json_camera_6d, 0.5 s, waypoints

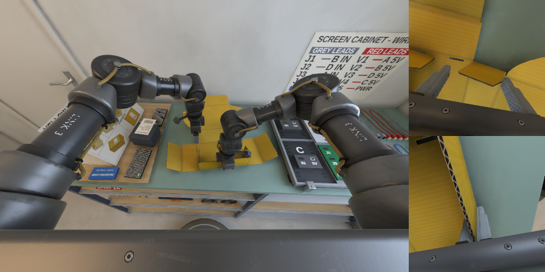R 97 149 677, 0 62 79, 12 78 -61, 3. L -45 -11 727, 0 60 80, -11 -79 60, 91. Base. Head 0 52. Camera 646, 0 -62 -79
{"right": {"position": [0.097, 0.149, 0.677], "rotation": [0.993, -0.092, 0.075, 0.119, 0.783, -0.611], "gripper": 0.003}, "left": {"position": [-0.045, -0.011, 0.727], "rotation": [-0.993, 0.089, -0.073, -0.115, -0.791, 0.600], "gripper": 0.091}, "base": [0.000, 0.000, 0.000], "head": [-0.001, 0.908]}

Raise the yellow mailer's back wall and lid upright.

{"right": {"position": [0.097, 0.155, 0.686], "rotation": [0.993, -0.093, 0.072, 0.118, 0.780, -0.614], "gripper": 0.000}, "left": {"position": [-0.038, 0.028, 0.683], "rotation": [-0.994, 0.086, -0.071, -0.112, -0.778, 0.618], "gripper": 0.090}, "base": [0.000, 0.000, 0.000], "head": [-0.002, 0.907]}
